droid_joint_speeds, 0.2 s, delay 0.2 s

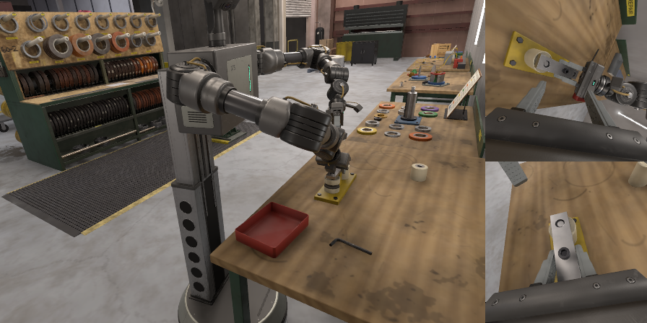R joints 78 14 -112 100 -21 -15 -97, 473 91 80, 13 69 -71, 98 -18 0, 34. L joints 89 57 -106 123 -33 4 -22, 455 169 187, 11 -70 -71, 3 -71 70, 72. Torso joints 856. Base. Camera 577 -1005 592, -38 83 -40, 92 39 -7

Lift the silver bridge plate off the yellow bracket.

[0.00, 0.01, 0.00, 0.00, 0.00, 0.00, 0.00, 0.78, 0.01, -0.02, -0.01, 0.01, 0.00, -0.05, -1.93, 0.34, 0.000, 0.000, 0.000, 0.00]
